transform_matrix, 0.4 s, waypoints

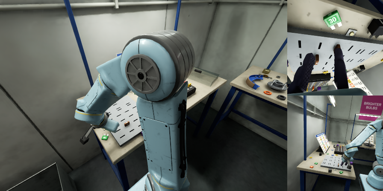R 413 41 72, 25 -24 -94, 84 53 8, 38. Base. Head -38 38. Camera 7 131 562, 61 -49 -62, -62 -78 0
matrix: -0.481 0.841 0.247 0.413 0.810 0.534 -0.241 0.041 -0.334 0.084 -0.939 0.072; gripper: 0.038
base: 0.000 0.000 0.000
head: -0.670 0.670

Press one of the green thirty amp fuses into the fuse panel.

matrix: -0.641 0.721 0.263 0.415 0.668 0.693 -0.272 0.081 -0.379 0.001 -0.926 0.045
